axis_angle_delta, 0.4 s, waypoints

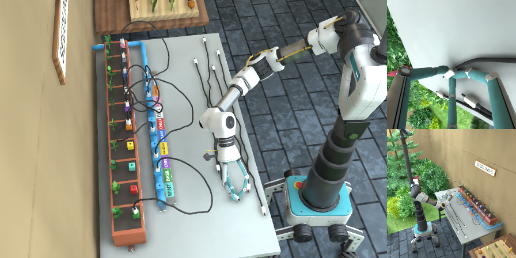R 453 246 811, -17 65 -74, -56 -68 -47, 7, tips 0 -13 198, -1 8 195, -7 6 197. Base. Camera 617 1095 2294, 0 -62 -78, -100 0 0

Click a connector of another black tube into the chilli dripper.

position: 0.1 0.1 2.0; rotation: 0.58 -0.51 0.63 8.7; gripper: 4.2; thumb: 0.0 3.2 -1.5; index: -2.4 -2.4 -1.7; middle: 3.6 -2.3 -2.1
